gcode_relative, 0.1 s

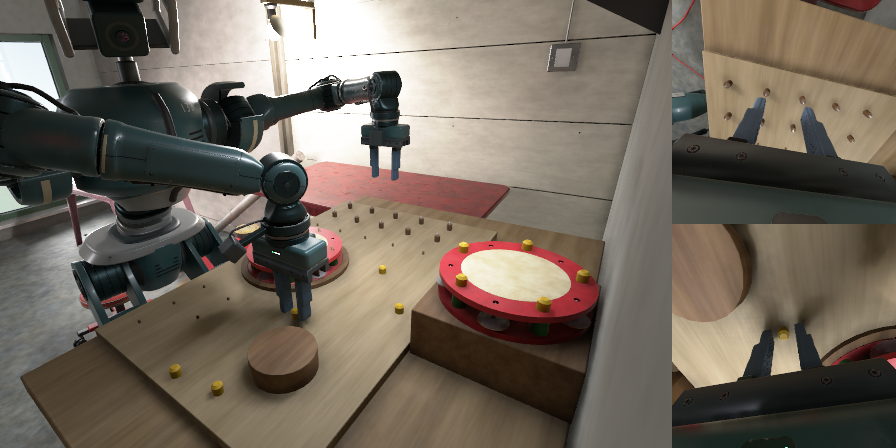R 503 -36 33, 0 0 -100, -100 -5 0, 28. L 379 412 121, 0 0 -100, 100 5 0, 46. Base. Camera 869 -348 376, -60 69 -40, 77 64 -5

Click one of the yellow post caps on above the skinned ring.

T1 G91 G1 X0.0 Y0.0 Z0.0 A0.0 B0.0 C0.0 S1.9
